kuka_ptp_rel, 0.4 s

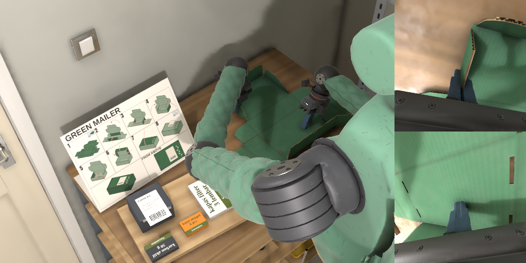R joints 8 21 -8 92 47 -96 2, 662 -292 15, -7 41 -91, 14 -90 -42, 0. L joints 48 1 -62 53 41 -82 54, 858 -115 33, 1 0 -100, 16 -99 0, 2. Torso joints 917. Base. Camera -336 614 1515, 60 -28 -75, -49 -87 -7

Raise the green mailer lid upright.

R: PTP_REL {A1 0.04, A2 -0.01, A3 -0.02, A4 0.13, A5 -0.01, A6 -0.07, A7 0.11}
R: GRIP(0.1)
L: PTP_REL {A1 -0.18, A2 2.25, A3 -0.29, A4 6.97, A5 0.61, A6 -3.79, A7 3.10}
L: GRIP(0.3)
